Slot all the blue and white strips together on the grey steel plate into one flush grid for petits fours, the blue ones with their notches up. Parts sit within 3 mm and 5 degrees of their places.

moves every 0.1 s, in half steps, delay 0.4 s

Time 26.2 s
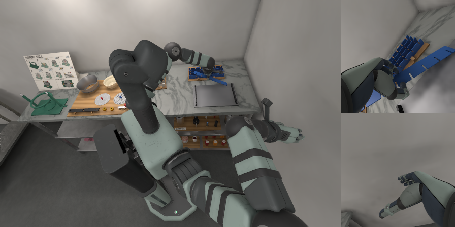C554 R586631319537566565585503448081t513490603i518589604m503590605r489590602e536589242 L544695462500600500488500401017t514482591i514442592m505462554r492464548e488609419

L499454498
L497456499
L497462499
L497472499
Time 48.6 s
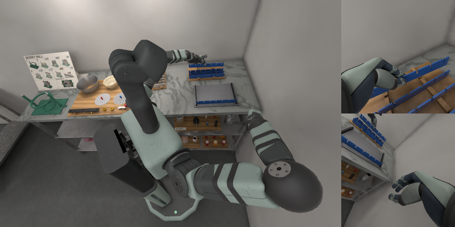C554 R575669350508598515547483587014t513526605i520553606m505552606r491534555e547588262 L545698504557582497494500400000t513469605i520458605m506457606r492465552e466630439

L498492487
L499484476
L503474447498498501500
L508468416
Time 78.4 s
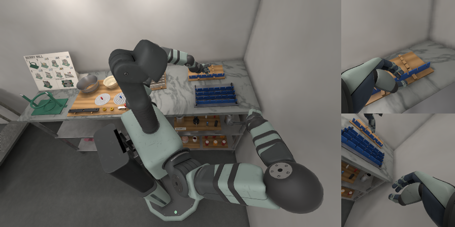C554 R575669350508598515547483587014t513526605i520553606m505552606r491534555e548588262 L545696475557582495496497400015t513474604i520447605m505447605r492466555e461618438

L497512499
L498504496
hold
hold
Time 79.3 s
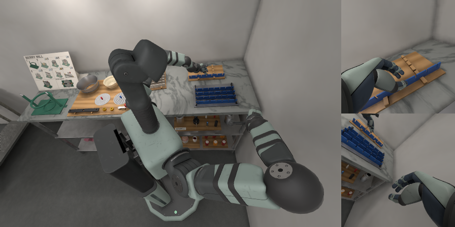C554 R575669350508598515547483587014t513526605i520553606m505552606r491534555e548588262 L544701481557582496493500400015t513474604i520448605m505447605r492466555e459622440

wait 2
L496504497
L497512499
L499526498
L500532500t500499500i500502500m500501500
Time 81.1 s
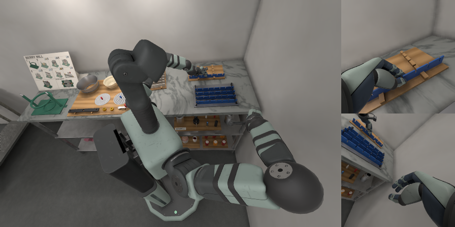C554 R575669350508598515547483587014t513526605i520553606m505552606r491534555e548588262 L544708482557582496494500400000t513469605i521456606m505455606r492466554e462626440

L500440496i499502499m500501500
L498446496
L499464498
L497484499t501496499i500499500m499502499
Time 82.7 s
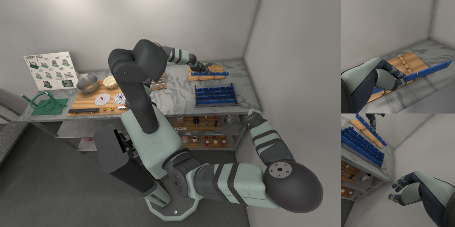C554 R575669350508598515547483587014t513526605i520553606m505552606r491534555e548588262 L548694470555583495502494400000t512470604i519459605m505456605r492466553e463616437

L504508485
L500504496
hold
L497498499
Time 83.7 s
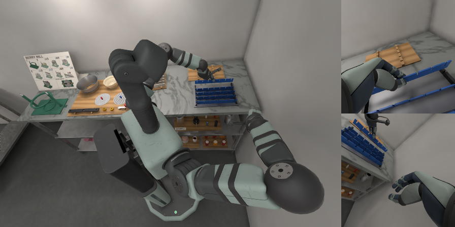C554 R575669350508598515547483587014t513526605i520553606m505552606r491534555e548588262 L553698455552585495514486402000t512470604i520459605m505456605r492466553e476615431

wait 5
L497500499
L497504499500504500500
L497506499500506500500
L496506500499508498500
L496506500
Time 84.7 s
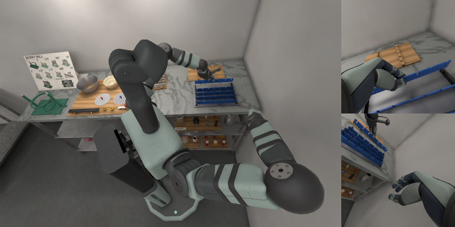C554 R575669350508598515547483587014t513526605i520553606m505552606r491534555e548588262 L553698456552585495514486402000t512470604i520459605m505456605r492466553e476615431

L497508499
L499508498e502514504
L499508498
L497510499
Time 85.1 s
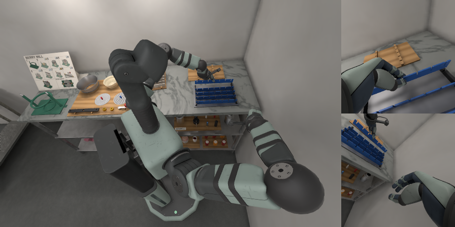C554 R575669350508598515547483587014t513526605i520553606m505552606r491534555e548588262 L552699456552585493510486401000t512470604i520459605m505456605r492466553e475616432

L499510498
L499510498
L497508499
L497510499
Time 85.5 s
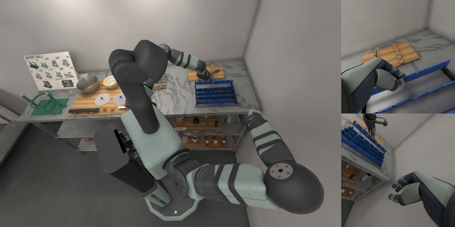C554 R575669350508598515547483587014t513526605i520553606m505552606r491534555e548588262 L552701456552585493509486401000t512470604i520459605m505456605r492466553e474618433

L499510498
L499510498
L501508497
L501508497
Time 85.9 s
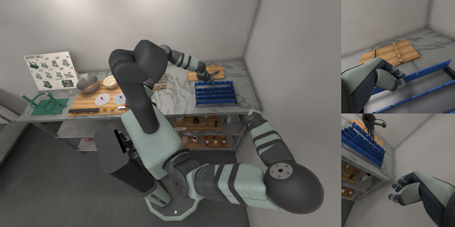C554 R575669350508598515547483587014t513526605i520553606m505552606r491534555e548588262 L552703456552585493509486401000t512470604i520459605m505456605r492466553e475619433

L502504499
L500504500501500497500
L499506498500500496500
L496506497499500494500
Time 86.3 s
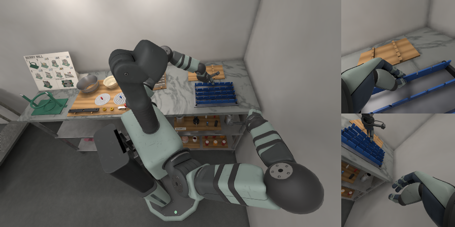C554 R575669350508598515547483587014t513526605i520553606m505552606r491534555e548588262 L553706456552585493509486401000t512470604i520459605m505456605r492466553e476620433

L496506497499500494500
L497504499500500496500
L497502499
hold
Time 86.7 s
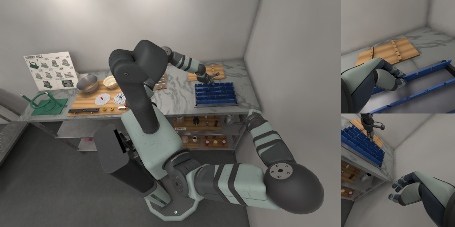C554 R575669350508598515547483587014t513526605i520553606m505552606r491534555e548588262 L553707456554584493509486401000t512470604i520459605m505456605r492466553e476621433

hold
Lt500498500m500501500
L499502498t499500500m500501500
Lt500501500i500499500m500499500
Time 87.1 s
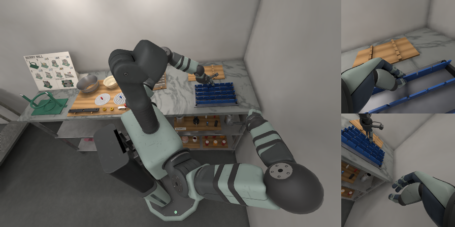C554 R575669350508598515547483587014t513526605i520553606m505552606r491534555e548588262 L553708456556582492508485401000t512470604i520459605m505456605r492466553e475622434

L499500498
L499494498t500501500i500498501m500498500
L499484498t500501500i500497501m500498500
L497462499t501505500i500491501m500494500
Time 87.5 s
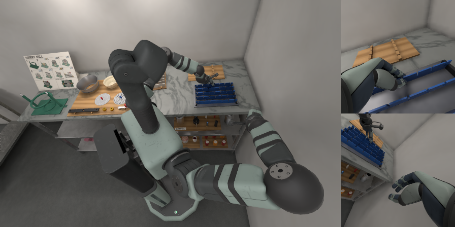C554 R575669350508598515547483587014t513526605i520553606m505552606r491534555e548588262 L553708456556582492508485401001t512471605i520459605m505456605r492466553e475622434

L493444499i500490500m500494500r500500501
L472436498t500503500i500491499r500500502
L448438499t500500499
L425456501t500498500
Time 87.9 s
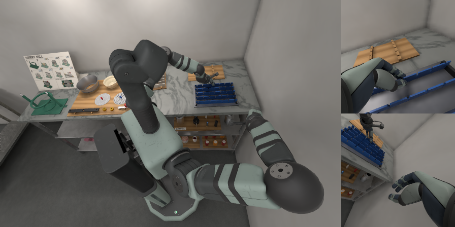C554 R575669350508598515547483587014t513526605i520553606m505552606r491534555e548588262 L553706456556583492508485401005t512472605i519457606m505453605r492466553e475622434

L416476501r500500501
L423490502i501500500
L441496502
L464500500
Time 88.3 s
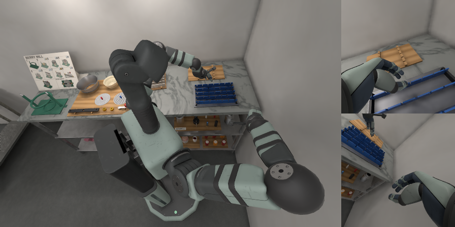C554 R575669350508598515547483587014t513526605i520553606m505552606r491534555e548588262 L546694456556582493508485401015t512475604i519447605m505448605r492466555e467614435

L483500497
hold
L496498497
hold
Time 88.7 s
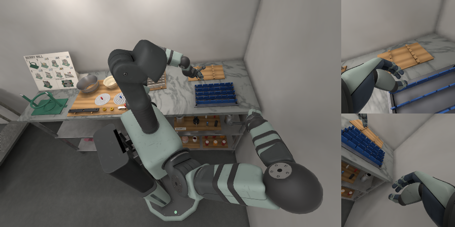C554 R575669350508598515547483587014t513526605i520553606m505552606r491534555e548588262 L531692457556582493509485401014t513474605i520447605m505448605r492466555e452613438

hold
B500500499
B500499490
B500496474
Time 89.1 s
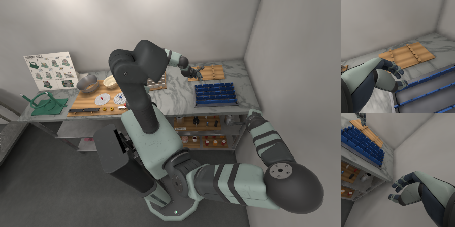C554 R575669350508598515547483587014t513526605i520553606m505552606r491534555e548588262 L530692457556582492508485401014t513474605i520447605m505448605r492466555e449613438

B499493456
B499492445
B499492444
B499493454
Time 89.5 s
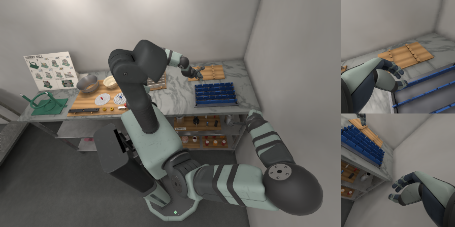C554 R575669348509598515549483586014t513526605i520553606m505552606r491534555e547588261 L533692455556582491507485401014t513474605i520447605m505448605r492466555e450613438

B499496472
hold
hold
hold
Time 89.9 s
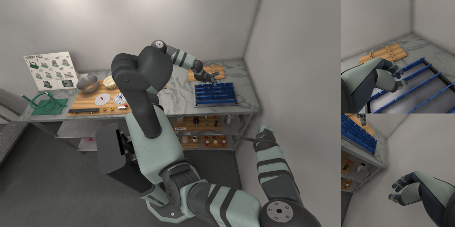C554 R581669323511598514562482576014t513526605i520553606m505552606r491534555e538588242 L557692436554583483490485402014t513474605i520447605m505448605r492466555e473613434

hold
hold
hold
hold
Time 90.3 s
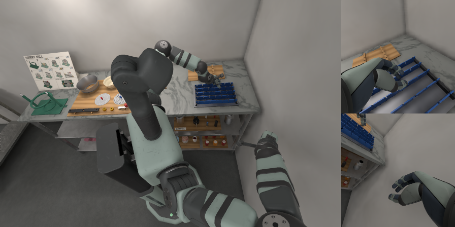C554 R581669322511598513563483575014t513526605i520553606m505552606r491534555e536588240 L558692435554582481489485402014t513474605i520447605m505448605r492466555e475613433

hold
hold
R499496498 L499496498
R499486498e504488503 L499486498e504488498
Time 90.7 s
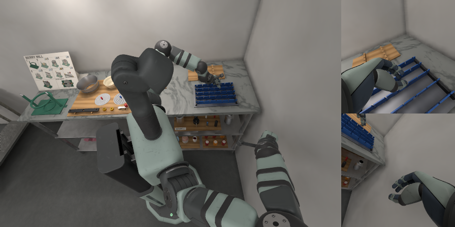C554 R581669321511598513563483575014t513526605i520553606m505552606r491534555e537588241 L558692435553582482489485402014t513474605i520447605m505448605r492466555e475613433

R499472498e504472503 L499470498e504472498
R497458499e502460504 L497456499e502460499
R496448497e498454501 L496446497e499454498
R496446497e498454501 L496446497e502454499
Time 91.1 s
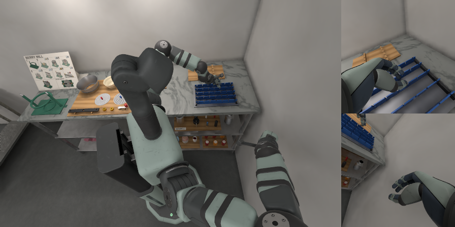C554 R581669322511598513563483575014t513526605i520553606m505552606r491534555e536588241 L558692435553582481489485402014t513474605i520447605m505448605r492466555e475613433

R497450499e501456502 L499450498e504454498
R499456498e504458503 L499456498e504458498
R499456498e504458503 L500454500e504456498
R499454498e504456503 L497454499e502456499
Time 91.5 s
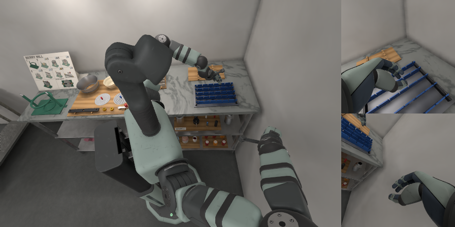C554 R581659321511598513563483576014t513526605i520553606m505552606r491534555e536581241 L558682435554582481489485402014t513474605i520447605m505448605r492466555e475605433

R497456499e504458503 L497456499e504456498
R497458499e504460503 L496458497e504458500
R497460499e504460503 L499458498e504460500
R499466498e506462504 L499466498e507464501
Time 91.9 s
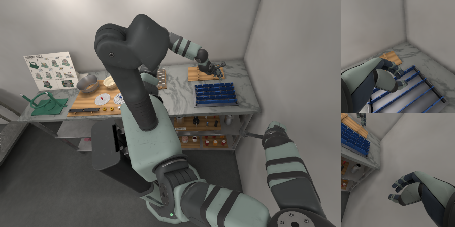C554 R581650321511598513563483575014t513526605i520553606m505552606r491534555e536571240 L558673435553582481489485402014t513474605i520447605m505448605r492466555e475596433

R499480498e509474505 L497478499e507474501
L497492499
hold
hold
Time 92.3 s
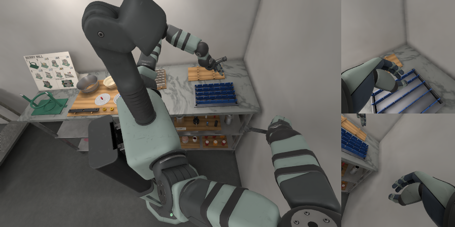C554 R581641322511598514563483575014t513526605i520553606m505552606r491534555e536562240 L558664435554582481489485402014t513474605i520447605m505448605r492466555e475587433

hold
R496496497
L497498499
L497502504
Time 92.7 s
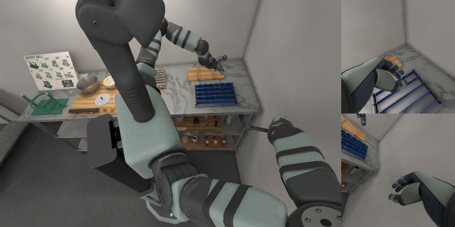C554 R581640322511598513563483575014t513526605i520553606m505552606r491534555e537559241 L558663435553582481489485402014t513474605i520447605m505448605r492466555e475583433

L495508516499502503500e494520510
L490516529498502505500e482534518
L483526546496502506500e471546523
L470534562495502507500e459552525
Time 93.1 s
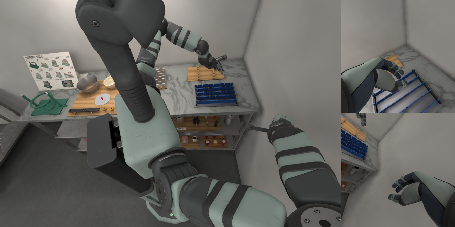C554 R581639321511598513563483575014t513526605i520553606m505552606r491534555e536559241 L558663435554582481489485402014t513474605i520447605m505448605r492466555e475583433

L455540580497502508500e445560525
L433546600499500512500e435566521
L408550617500498513500e423568516
L378554632503498516500e413562509
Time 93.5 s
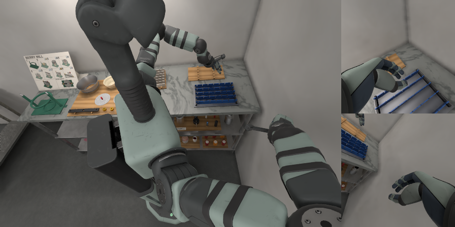C554 R581639321511598513563483575014t513526605i520553606m505552606r491534555e536559241 L556667442550584479488483402014t513474605i520447605m505448605r492466555e471589437

L346554636507496519500e403552499
L313550637509494522500e399544490
L286540628511492523500e398536479
Re504502503 L266528613513492527500e399522472
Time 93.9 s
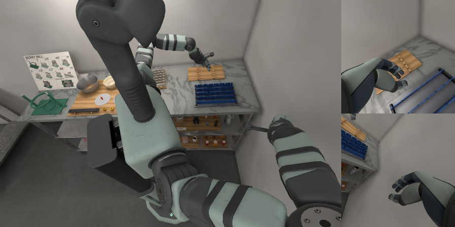C554 R581639322511598513563483575014t513526605i520553606m505552606r491534555e536559241 L537679469542588479490482402014t513474605i520447605m505448605r492466555e452606441

L256514593512494530500e405508466
L258498575513494531500e414500462
L281486552511494528500e429494464
L308478535511494526500
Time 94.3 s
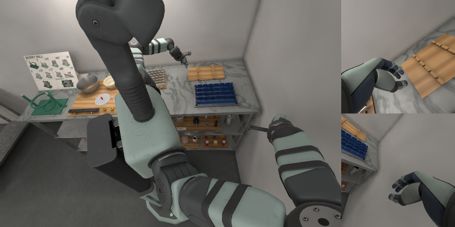C554 R581639322511598513563483576014t513526605i520553606m505552606r491534555e536559241 L501688494530595487497487401014t513474605i520447605m505448605r492466555e436613439

L344474519509496522500
L388476508506496517500
L436484502
L473494500
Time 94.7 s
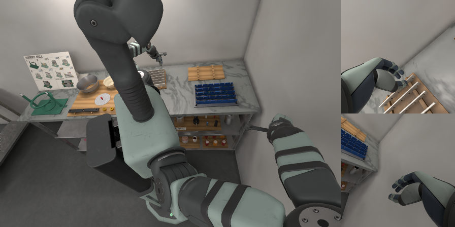C554 R581639322511598513563483575014t513526605i520553606m505552606r491534555e537559240 L452688510510599496504496400014t513474605i520447605m505448605r492466555e417613432

L495498498501500502500
hold
L501498497
hold
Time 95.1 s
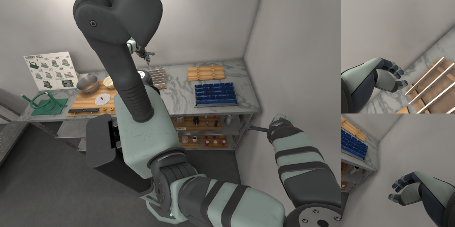C554 R581639322511598513563483575014t513526605i520553606m505552606r491534555e537559241 L432684513501600500506500400014t513474605i520447605m505448605r492466555e410612427

hold
hold
L502498495
hold
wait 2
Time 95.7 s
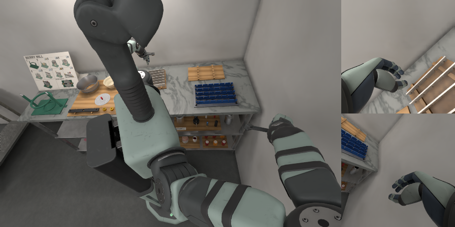C554 R581639322511598513563483575014t513526605i520553606m505552606r491534555e537559241 L431684513500600500506500400014t513474605i520447605m505448605r492466555e410612427

L499508498
L497520499
L499544498
L499562498
L499554498
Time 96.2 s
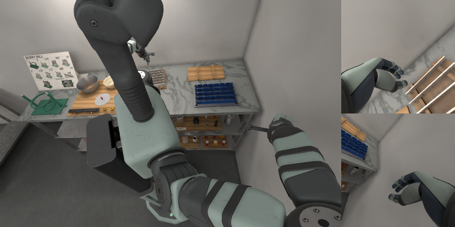C554 R581639322511598513563483575014t513526605i520553606m505552606r491534555e537559241 L432684512500600500506500400014t513474605i520447605m505448605r492466555e410612427

L499534498
L498514496
hold
hold
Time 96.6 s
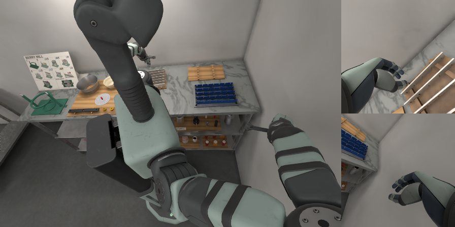C554 R581639322511598513563483575014t513526605i520553606m505552606r491534555e537559241 L432693513500600500506500400014t513474605i520447605m505448605r492466555e412614428

hold
hold
hold
hold
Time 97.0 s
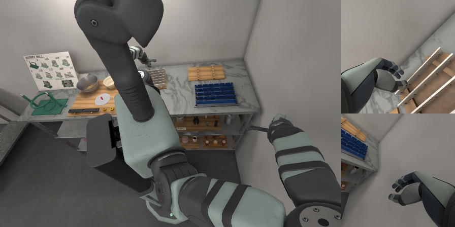C554 R581639322511598513563483575014t513526605i520553606m505552606r491534555e537559241 L432698513500600500506500400014t513474605i520447605m505448605r492466555e414615429

hold
L504500498
L506506499
L507516501
L507528501502498499500
L504532500
